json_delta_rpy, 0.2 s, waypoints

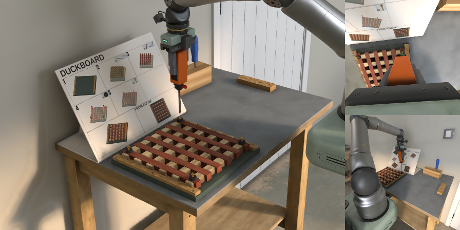R 565 213 223, 0 1 -100, -4 -100 -1, 42. Base. Camera -463 1446 897, 58 -67 -46, -77 -64 -4

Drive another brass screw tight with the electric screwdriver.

{"arm": {"position": {"x": 0.5, "y": 52.1, "z": 17.3}, "grip": 0.29}, "base": {"forward": 0.0, "left": -0.6, "turn_left": 0.0}}
